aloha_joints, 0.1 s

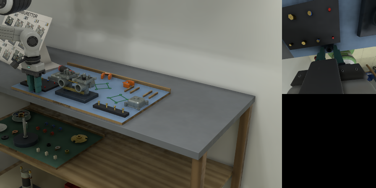R joints -100 74 120 123 -59 -75 -32, 549 159 27, 0 0 -100, 1 -100 0, 30. Torso joints 535. Base. Camera -581 -1080 705, 78 48 -39, 53 -85 2
[-1.750, 1.286, 2.102, 2.150, -1.031, -1.317, -0.555, 0.32, 0.535, 0.000, 0.000, 0.000]

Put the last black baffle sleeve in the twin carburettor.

[-1.750, 1.286, 2.102, 2.150, -1.031, -1.317, -0.555, 0.15, 0.535, 0.000, 0.000, 0.000]
